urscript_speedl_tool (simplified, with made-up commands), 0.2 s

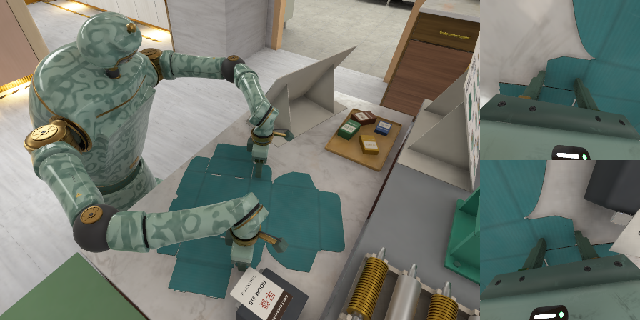R 12 688 331, 0 100 6, -17 5 -98, 56. L 68 688 646, -1 100 -5, -17 -5 -98, 56. Base. Camera 702, 0 71 70, 100 0 0

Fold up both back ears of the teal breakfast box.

right: speedl(in_tool([0.000, -0.005, -0.021, 0.03, -0.01, 0.01]), a=5)
right: rq_move(127)
left: speedl(in_tool([0.001, 0.004, -0.021, -0.03, 0.01, 0.01]), a=5)
left: rq_move(127)
set_base([0.000, 0.000, 0.00])
